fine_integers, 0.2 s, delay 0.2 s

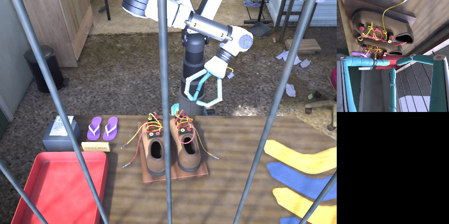R 524 -126 1043, 34 -59 -73, 87 -11 49, 19, tips 0 -16 167, 14 8 168, -14 8 168. Base. Camera 1298 -304 1835, -69 8 -72, 14 99 -2
52425,-12579,104282,19118,14409,-1166,1949,0,-1646,16747,1411,818,16750,-1358,781,16793,0,0,0

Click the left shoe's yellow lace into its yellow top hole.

51302,-21011,103957,23887,9325,1171,1929,0,-1648,16806,1426,840,16743,-1353,769,16802,4,-23,3
